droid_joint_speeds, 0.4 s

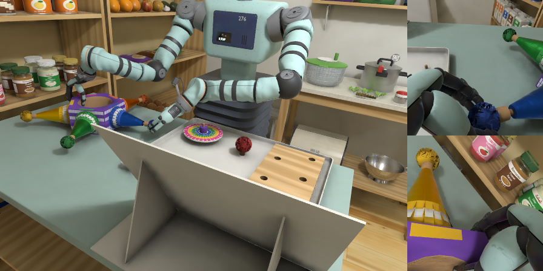R joints 39 10 19 77 7 -123 105, 532 -417 77, 0 0 -100, 13 -99 0, 35, tips 12 15 104, 19 63 105, 3 63 105. L joints 57 25 -77 93 30 -57 146, 474 -92 53, 4 -74 -67, -96 -21 17, 35, tips 12 -13 104, 18 -60 106, 3 -61 105. Torso joints 331. Base. Camera 1159 483 470, -78 -43 -45, -50 86 6

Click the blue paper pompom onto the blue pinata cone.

[0.00, 0.00, 0.00, 0.00, 0.00, 0.00, 0.00, 0.74, 0.000, 0.000, 0.000, 0.000, 0.000, 0.000, 0.000, 0.000, 0.000, 0.00, -0.01, 0.00, 0.00, 0.00, -0.01, 0.00, 0.75, 0.000, 0.000, 0.000, 0.000, 0.000, 0.000, 0.000, 0.000, 0.000, 0.000, 0.000, 0.000, 0.000]
